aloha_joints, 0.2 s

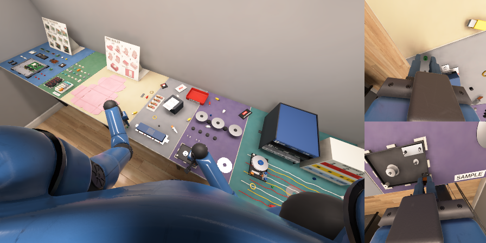R joints -40 -13 120 0 -107 60, 288 -45 47, 0 -1 -100, -34 -94 1, 11. L joints 34 24 73 0 -96 4, 493 495 31, 0 0 -100, 61 -79 0, 26. Torso joints 730. Base. Camera 99 10 821, 52 7 -85, 14 -99 0
[0.593, 0.412, 1.268, -0.003, -1.682, 0.068, 0.28, -0.690, -0.225, 2.095, -0.003, -1.874, 1.041, 0.12, 0.730, 0.000, 0.000, 0.000]

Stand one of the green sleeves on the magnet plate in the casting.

[0.592, 0.412, 1.268, -0.003, -1.682, 0.069, 0.28, -0.691, -0.224, 2.089, -0.001, -1.867, 1.035, 0.07, 0.730, 0.000, 0.000, 0.000]
